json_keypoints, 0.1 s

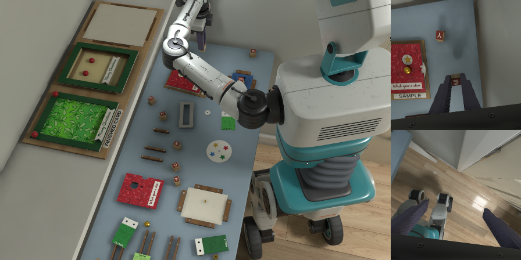R 293 -230 270, 0 0 -100, 0 -100 0, 128. L 574 309 69, 1 1 -100, 92 -40 0, 21. Base. Camera -575 452 1313, 52 -3 -86, -16 -99 -6
{"right": {"points": [293.4, -229.6, 390.5, 293.6, -155.6, 270.5, 293.4, -303.6, 270.4]}, "left": {"points": [573.2, 308.5, 188.7, 592.6, 301.2, 68.8, 555.2, 317.3, 68.7]}, "base": [0.0, 0.0, 0.000]}

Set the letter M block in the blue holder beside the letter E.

{"right": {"points": [293.1, -229.8, 390.5, 293.2, -155.7, 270.6, 293.1, -303.7, 270.5]}, "left": {"points": [542.3, 282.9, 205.3, 551.7, 279.2, 85.3, 533.3, 287.1, 85.3]}, "base": [-0.1, 0.0, 0.000]}
